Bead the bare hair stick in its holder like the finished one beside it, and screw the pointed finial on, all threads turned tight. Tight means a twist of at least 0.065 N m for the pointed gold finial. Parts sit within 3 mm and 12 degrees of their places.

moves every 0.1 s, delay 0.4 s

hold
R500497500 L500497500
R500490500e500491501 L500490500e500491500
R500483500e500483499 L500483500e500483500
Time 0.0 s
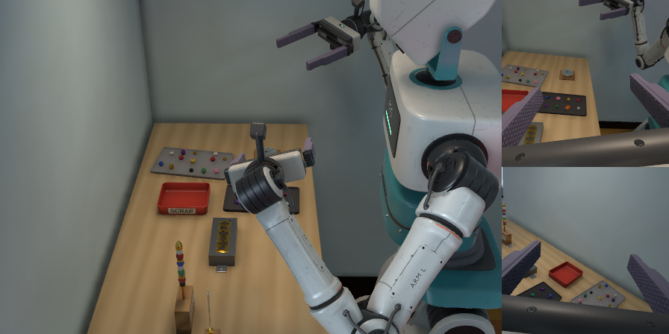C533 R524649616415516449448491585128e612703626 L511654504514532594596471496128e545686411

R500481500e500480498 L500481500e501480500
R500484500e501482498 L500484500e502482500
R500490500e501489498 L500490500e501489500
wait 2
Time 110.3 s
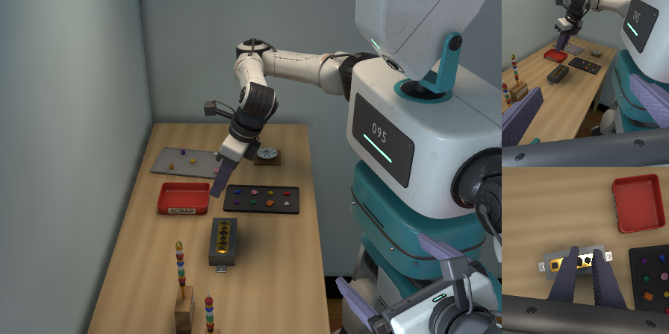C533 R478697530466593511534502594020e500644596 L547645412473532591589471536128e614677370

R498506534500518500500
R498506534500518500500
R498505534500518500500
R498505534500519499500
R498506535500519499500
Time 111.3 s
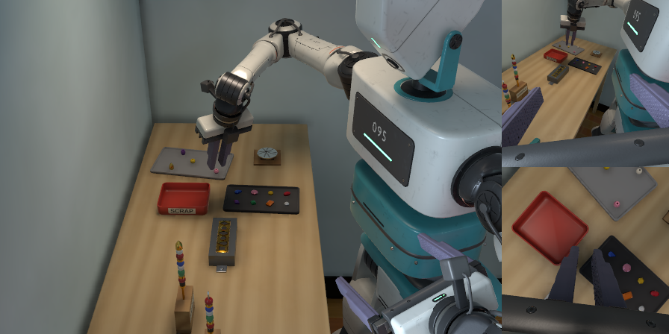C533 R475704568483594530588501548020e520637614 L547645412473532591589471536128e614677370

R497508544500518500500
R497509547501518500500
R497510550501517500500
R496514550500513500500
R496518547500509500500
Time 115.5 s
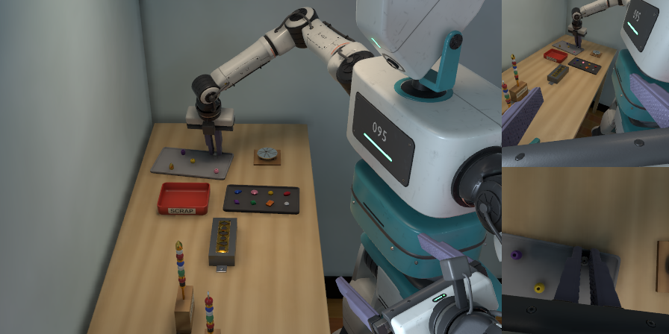C533 R471731625504594534599500488012e532632619 L547645412473532591589471536128e614677370

R501464475500497500500
R502474461501494500500
R501482452501490499500
R501487449500486499500
R501490449499483499500
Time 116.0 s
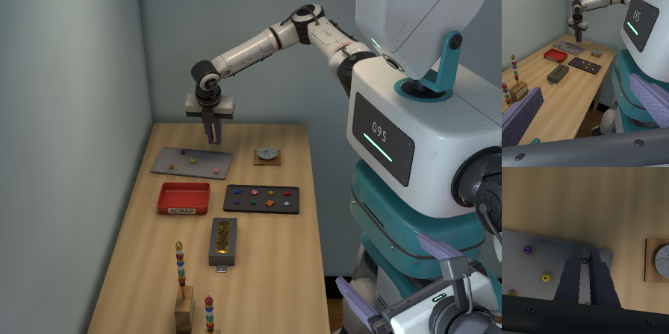C533 R471718622504594534599500488012e537630621 L547645412473532591589471536128e614677370

R501491451499482500500
R500491454500482500500
R501491457500482499500
R501492459499482499500
R500493460499482500500
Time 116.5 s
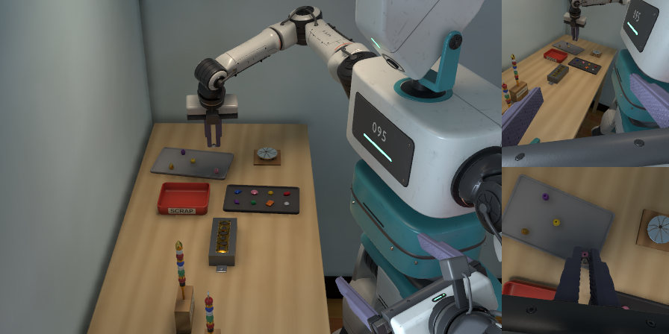C533 R472708597496594535599500511012e533632619 L547645412473532591589471536128e614677370

R500492461500482500500
R500492462500481500500
R500493464500481500500e480504487
R501493464500482500500
R501493464499482500500
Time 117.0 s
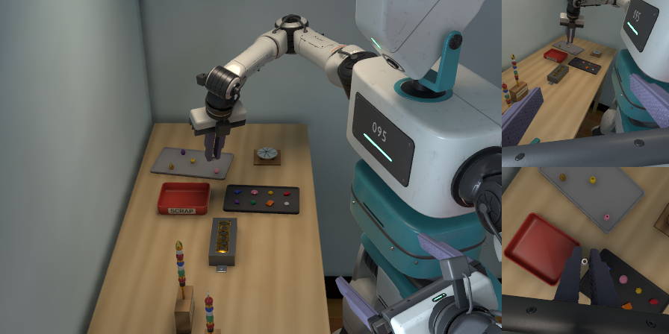C533 R472703573484594531590500545012e523636615 L547645412473532591589471536128e614677370

R501494465499482499500
R500493465500482499500
R500493465500482500500
R501493465500482500500
R501493466499482500500
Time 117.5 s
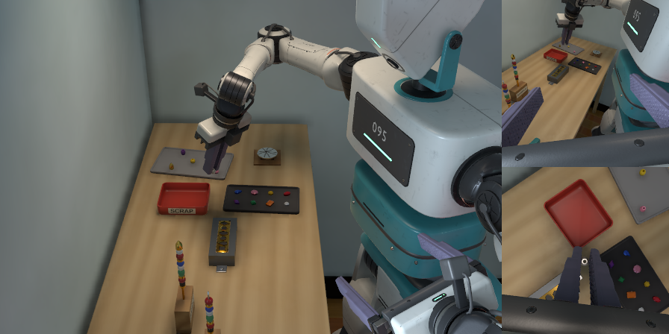C533 R473698552474594524568500573012e512640608 L547645412473532591589471536128e614677370

R501493466499482500500
R501493465500482500500
R501493465500482500500e484499480
R501493465500482500500e485497480
R501493464500482500500
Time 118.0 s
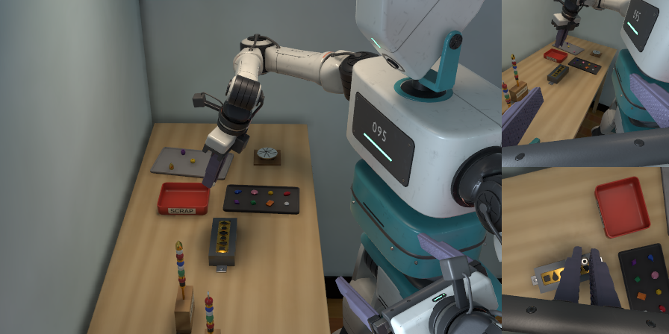C533 R473695532468594513538500592012e501643598 L547645412473532591589471536128e614677370

R501493463499481500500
R502493463499481500500
R502492463499482500500
R502492461500482500500
R502492460500482500500
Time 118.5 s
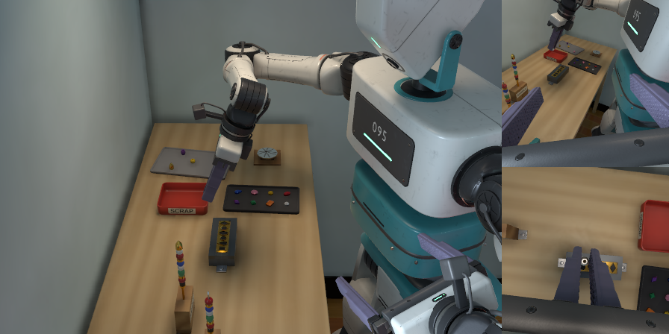C533 R474690513466594502504499600012e492642585 L547645412473532591589471536128e614677370

R502492459499482500500
R502491457499482500500
R502491454499482500500
R503491452500482500500
R503490449500482501500
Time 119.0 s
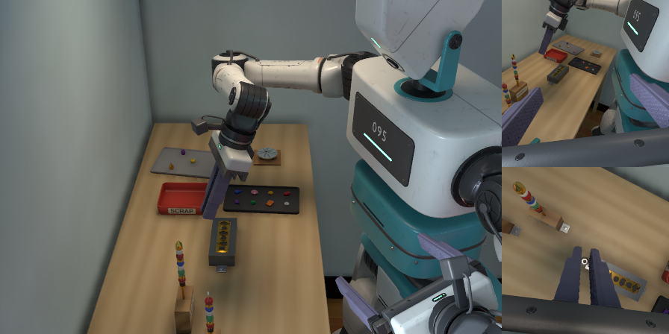C533 R475686491468594490468499595012e485642570 L547645412473532591589471536128e614677370

R503491447499484501500
R503493446499488500500
R503495447499491500500
R502498453
R501501462
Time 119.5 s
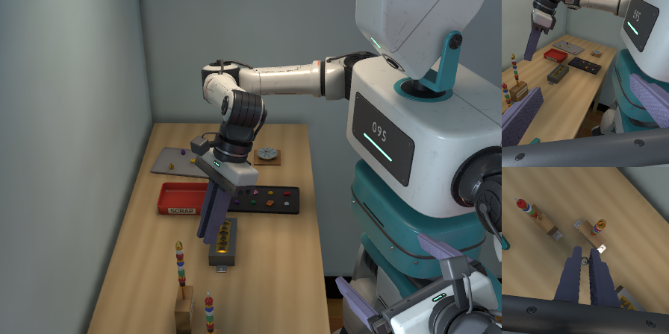C533 R477681465473594479438499578012e481639550 L547645412473532591589471536128e614677370

R501501473
R500501483
R500501492
hold
hold
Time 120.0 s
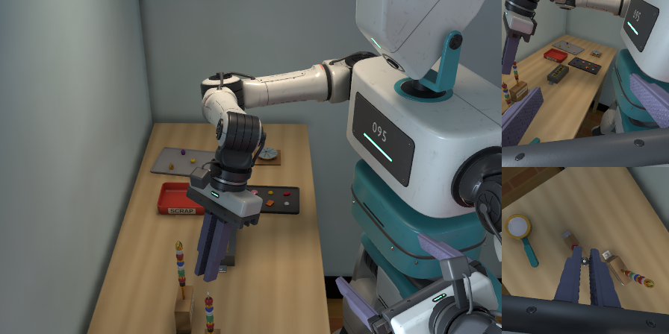C533 R478679438477594476427500569012e484636526 L547645412473532591589471536128e614677370

hold
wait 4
R500503501
R500505501500499500500
R500506500
R500505500
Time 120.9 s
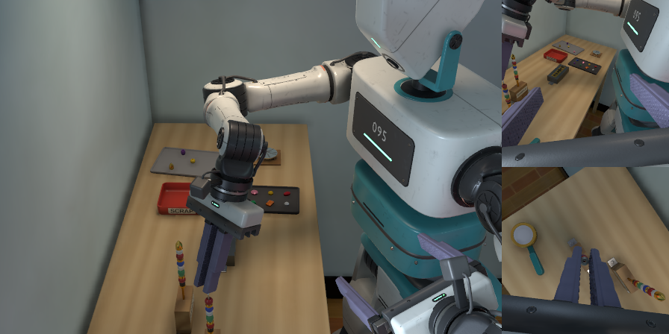C533 R479679433476594475427500569012e485635522 L547645412473532591589471536128e614677370

R500505500
R500506500
R500508500
R499509500
R499506500
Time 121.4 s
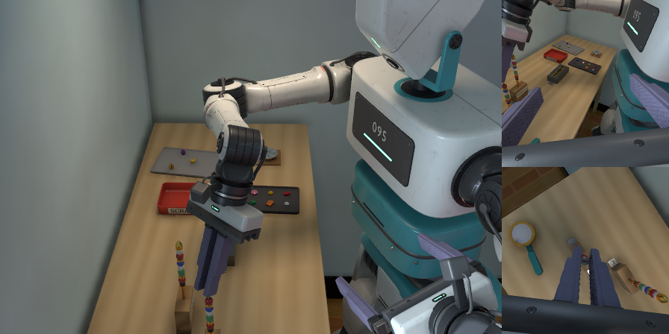C533 R478682434477594475427500568012e485637523 L547645412473532591589471536128e614677370

R500502500
hold
hold
R500500500500500500510
hold
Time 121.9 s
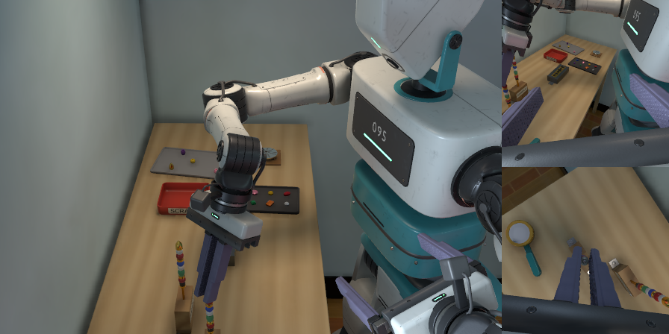C533 R478686434476594475427500568012e485639523 L547645412473532591589471536128e614677370

hold
hold
hold
hold
R501500501
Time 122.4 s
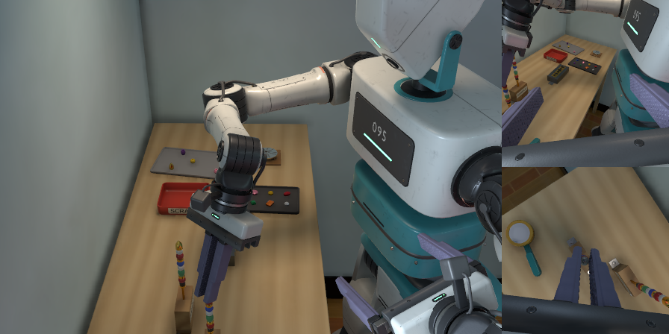C533 R478686434476594475427500568012e485639523 L547645412473532591589471536128e614677370

R505496505
R510492511
R515487520
R517485528
R509492535
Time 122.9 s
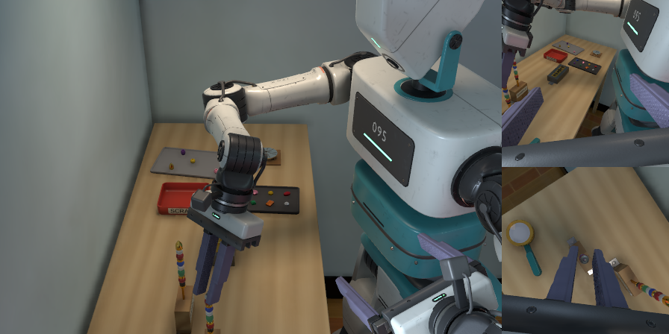C533 R479685434476594475427500568022e485639524 L547645412473532591589471536128e614677370

R498502540
R490508546502498499500
R487510549503496499500
R486512550503494499500
R486512550503493498500
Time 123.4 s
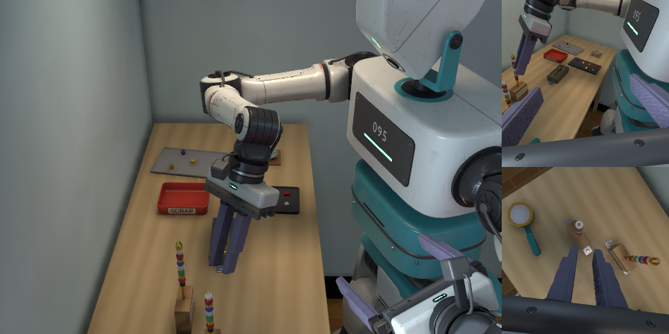C533 R485680449476594474427500568022e482637534 L547645412473532591589471536128e614677370

R486512550504493498500
R486511549504492499500
R486512549504492499500
R486512550504491498500
R486511550505491498500
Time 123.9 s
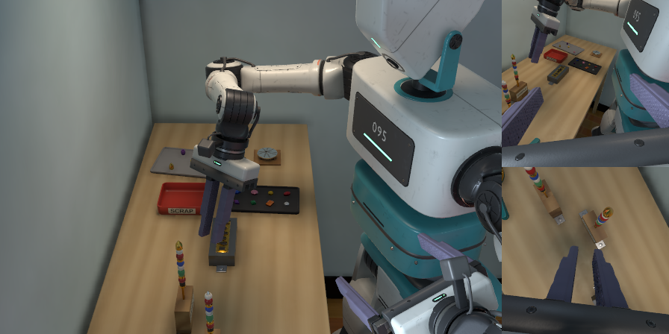C533 R478686473480595476421499562022e483642562 L547645412473532591589471536128e614677370

R486511550505491499500
R486511550505490499500
R487512550505490498500e523493530
R486512550505490498500
R486511550505490499500
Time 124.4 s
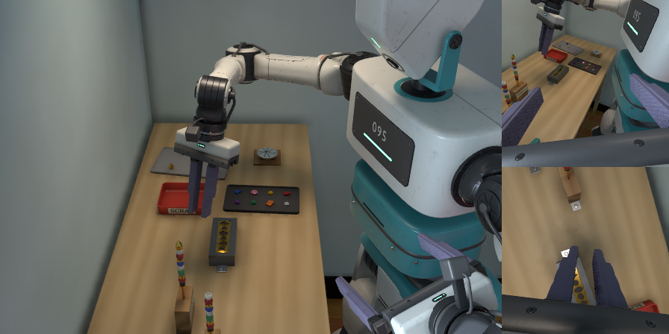C533 R469693504487597480411497546022e493643587 L547645412473532591589471536128e614677370

R486511550505490499500
R486511550505490498500
R486511550504490498500
R486511551504490499500
R486511551504491499500
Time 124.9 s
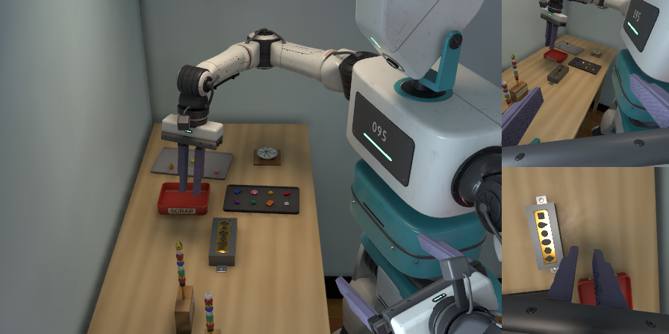C533 R462699532492599487404496528022e506640603 L547645412473532591589471536128e614677370

R485511550505491499500
R485511549504491499500
R486511550504492499500
R486511550504493499500
R485512549503494500500
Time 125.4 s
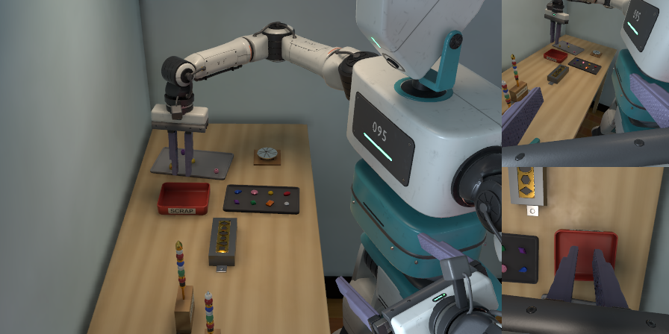C533 R454705558497600492401498511022e515639610 L547645412473532591589471536128e614677370

R485516548502495500500
R487520545502496500500
R489523536
R492524527
R494519518
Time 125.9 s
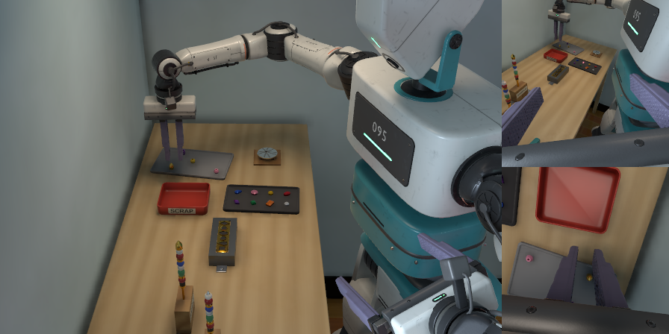C533 R445712588500600498400500496022e517639612 L547645412473532591589471536128e614677370

R497513510
R499506504
hold
hold
hold
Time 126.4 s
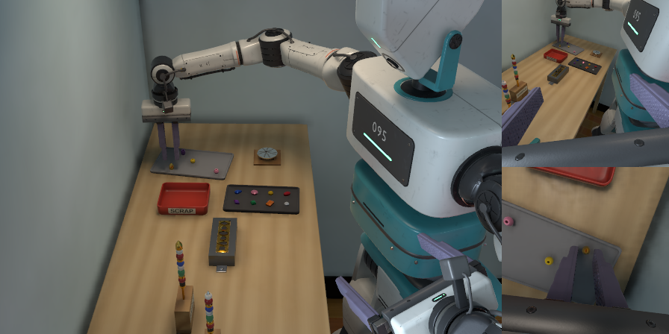C533 R441723604500600499400500493022e514642610 L547645412473532591589471536128e614677370

hold
hold
R499500499
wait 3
R500506499
R500512499
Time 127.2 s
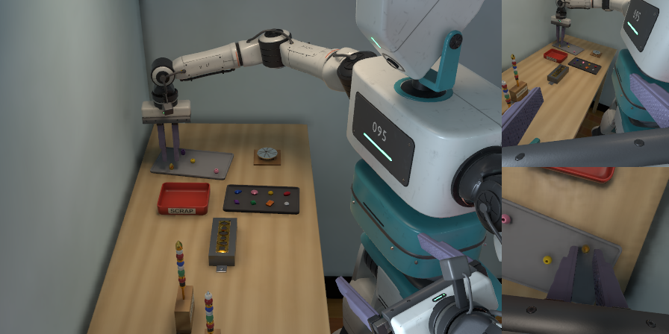C533 R440724605500600500400500493022e514643609 L547645412473532591589471536128e614677370

R501515500
R500514500
R500510499
R500506499500500500478
R500504500
hold
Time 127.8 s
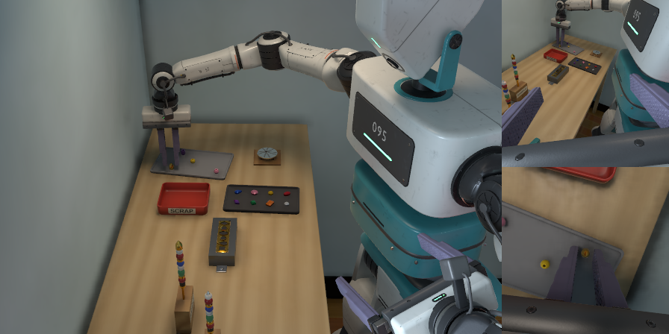C533 R440729605500600500400500493022e514644609 L547645412473532591589471536128e614677370

R500501501
hold
hold
hold
R500492500
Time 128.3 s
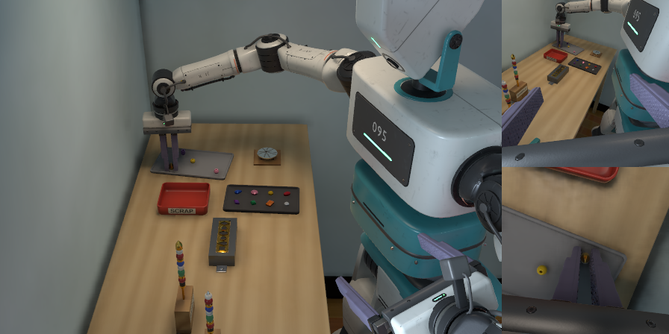C533 R440732604500600500400500493013e513645608 L547645412473532591589471536128e614677370

R500481499
R501467495
R504459489500499500500
R508463476500496500500
R512472462500492499500
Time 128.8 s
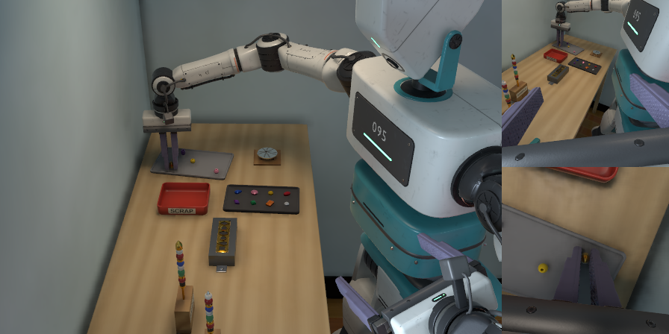C533 R440731604500600500400500493013e513645608 L547645412473532591589471536128e614677370

R515481454500487499500
R515487452500484499500e499496500
R514489454500483499500e496496498
R514490457499482499500
R513491460499482499500
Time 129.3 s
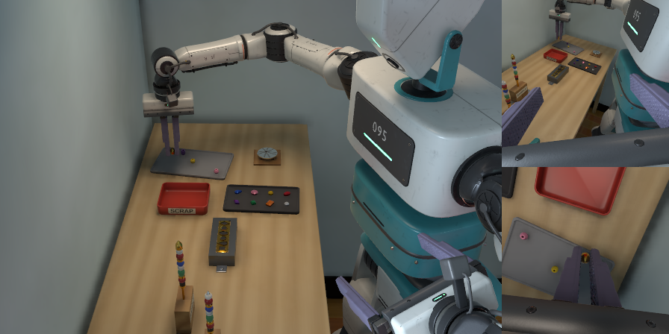C533 R444711591499600500401500484013e517639611 L547645412473532591589471536128e614677370

R512491462499482500500
R511492464499481500500
R511492466500481499500
R511492467500482499500
R510492467500482500500
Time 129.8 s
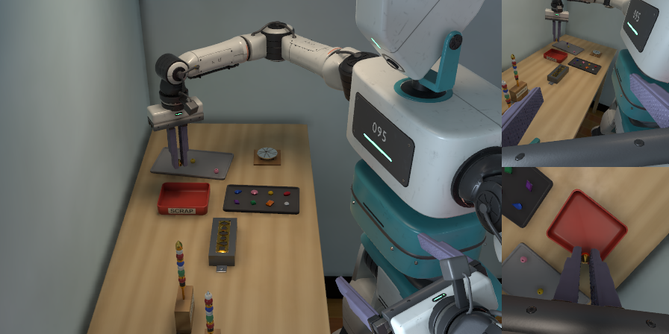C533 R452705567500600500412500452013e515638610 L547645412473532591589471536128e614677370

R510492468500482500500
R510493469500482500500
R509493469499482500500
R508492470499482499500
R508492470500482499500
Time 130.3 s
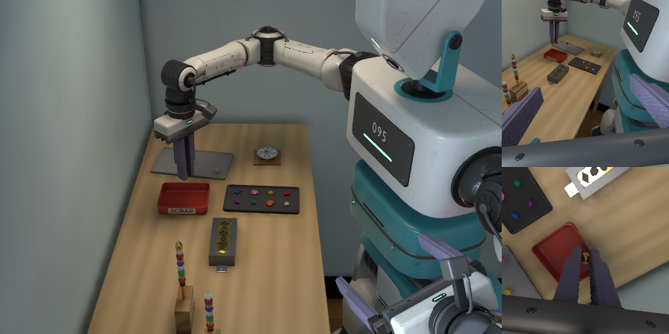C533 R459701548500600501435500424013e508640605 L547645412473532591589471536128e614677370

R508493470500482500500
R508493470500482500500
R507493470499482500500
R507493470499482500500e486497480
R506493469500482500500
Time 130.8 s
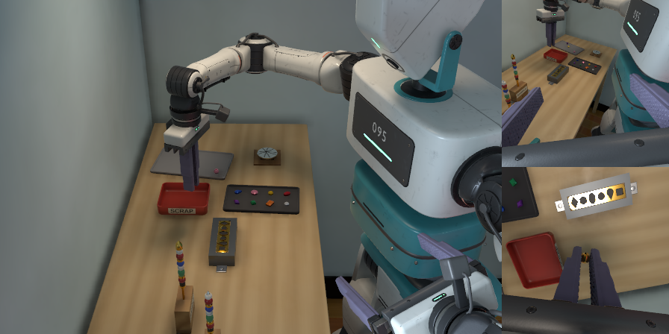C533 R464697531500600500465500406013e500641597 L547645412473532591589471536128e614677370

R506493469500482500500
R506493469500482500500
R505492469500482500500
R505492468500482500500e488491473
R506493467499482500500e489484473
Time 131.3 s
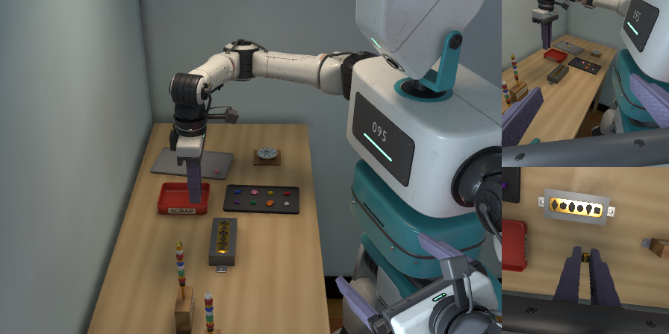C533 R467693516500600500497500400013e492640585 L547645412473532591589471536128e614677370

R506492467499481500500
R506491467500482500500
R506491465500482500500e493489468
R507492464500482500500e495484467 Le500499503
R507491462499482500500e496488464
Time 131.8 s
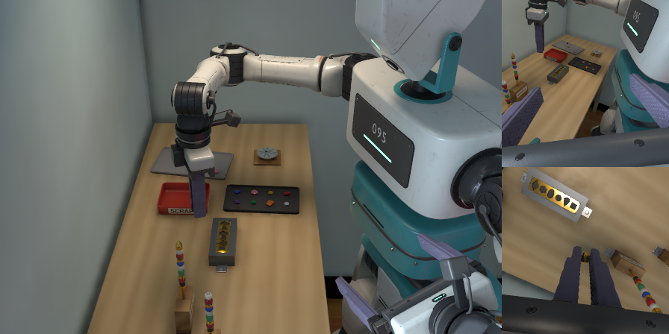C533 R471689496500600500535500406013e485636570 L547645412473532591589471536128e614677370

R507491460499482500500e498492462
R506491457499482500500
R507491453499482501500
R507491450499483501500
R505494448500486501500
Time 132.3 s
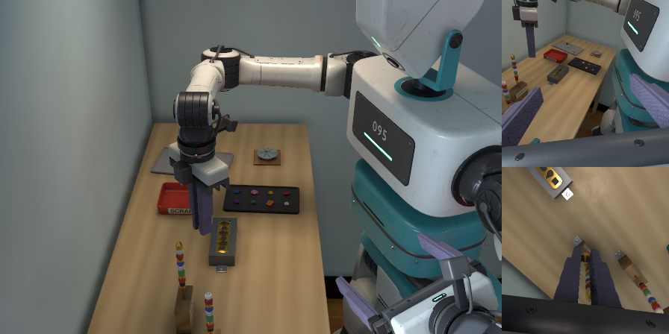C533 R475683476500600500566500425013e481630551 L547645412473532591589471536128e614677370

R504497449500490500500
R502500454499495500500
R500503461
R499504472
R498503483
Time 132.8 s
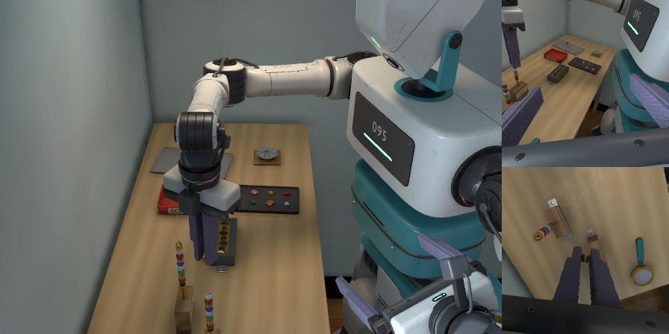C533 R478679449500600501586500449013e485626524 L547645412473532591589471536128e614677370

R498502492
hold
hold
hold
hold
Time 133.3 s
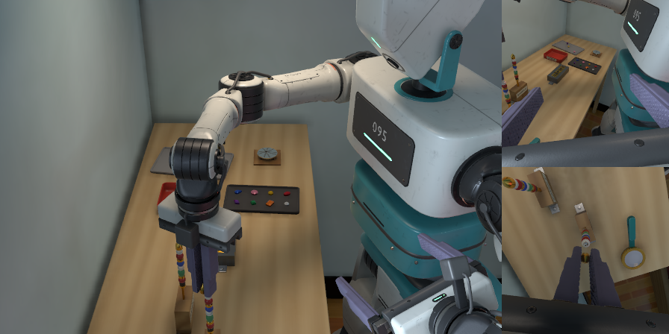C533 R478680432500600500587500451013e493625505 L547645412473532591589471536128e614677370

R502500505
R504501509
R504503508
R503505506
hold
hold
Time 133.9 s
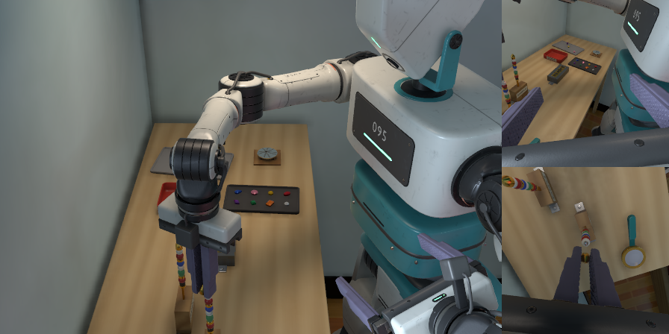C533 R479681433500600500587500451013e493625506 L547645412473532591589471536128e614677370

hold
R501500500
R501501500
R500502500
R500504500
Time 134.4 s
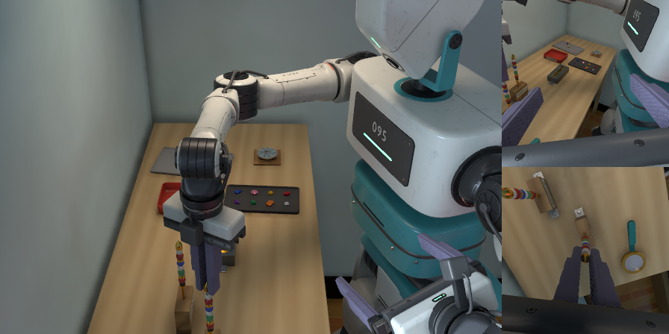C533 R480682436500600500587500451013e491626509 L547645412473532591589471536128e614677370

R500505500
R500505500
R500503500
R500500500
hold
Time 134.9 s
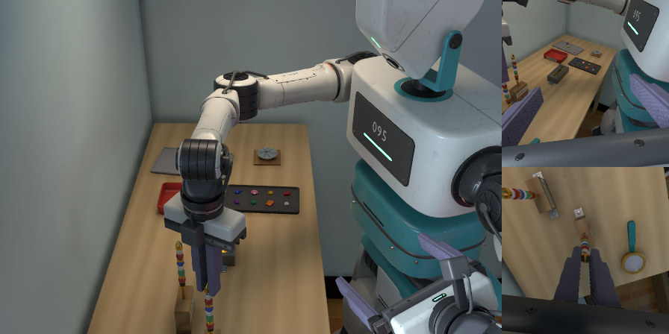C533 R480683436500600500587500451013e491627509 L547645412473532591589471536128e614677370

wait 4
R500500499500508500500
R500501499500518500500
R500501499500532500500
R500501499500544500500
R499501500500549500500
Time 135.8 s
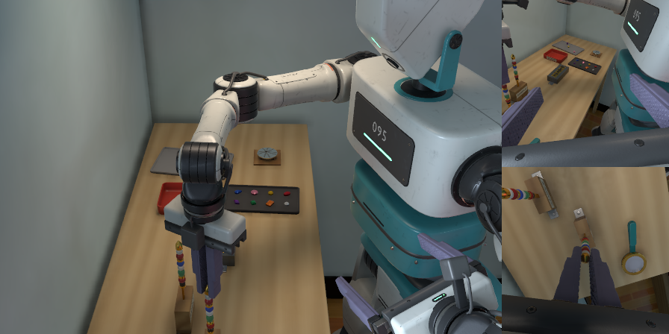C533 R480684436500600500587500451013e491627509 L547645412473532591589471536128e614677370

R499501500500550500500
R500501500500550500500
R500501500500551501500
R500501500500551500500
R499501500500550500500
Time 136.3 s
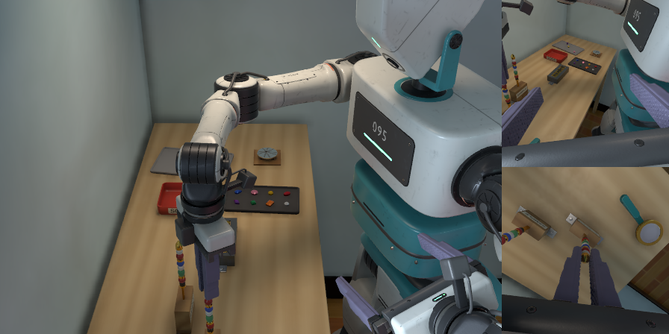C533 R480684435500600500547500412013e491627509 L547645412473532591589471536128e614677370

R500501500500550500500
R500501500500551500500
R500501501500551500500
R500501501500551500500
R500501500500550500500
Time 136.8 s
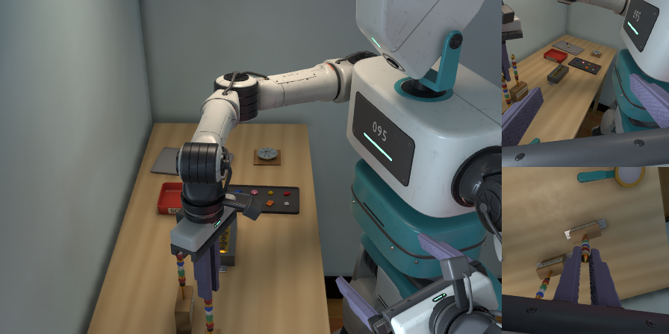C533 R480684435500600500445500416013e491627509 L547645412473532591589471536128e614677370

R500501500500550500500
R500501500500551500500
R500501501500551500500
R500501501500550500500
R500501500500550499500e500504499
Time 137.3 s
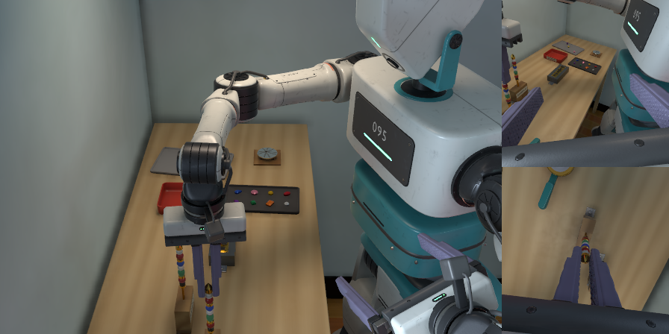C533 R480684435500600500400500499013e491626509 L547645412473532591589471536128e614677370

R500500500500551499500
R501500500501551500500
R501500500501550500500
R501500500500550500500
R501500500500551500500
